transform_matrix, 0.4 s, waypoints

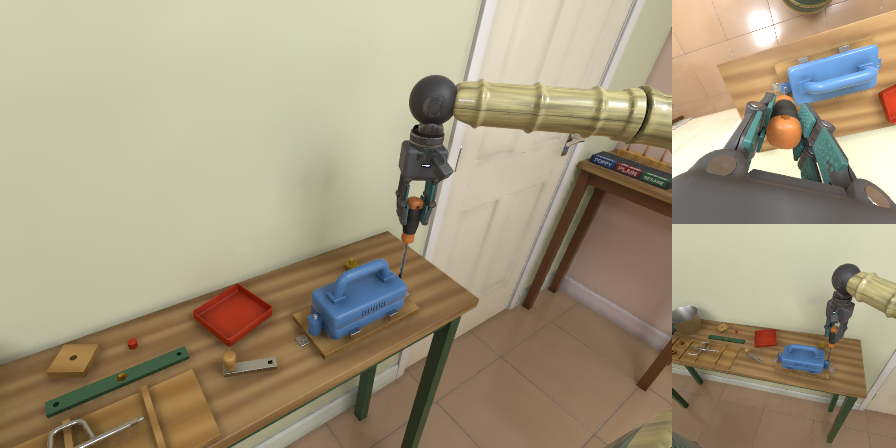R 646 -386 1104, -1 -1 -100, 56 83 -1, 32. Base. Camera 191 196 1514, 65 -54 -53, -60 -80 7
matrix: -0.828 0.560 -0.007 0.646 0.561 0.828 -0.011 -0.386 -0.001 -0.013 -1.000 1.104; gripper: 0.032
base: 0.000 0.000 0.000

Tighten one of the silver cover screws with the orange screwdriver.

matrix: -0.828 0.561 -0.006 0.646 0.561 0.828 -0.011 -0.386 -0.002 -0.012 -1.000 1.100; gripper: 0.023
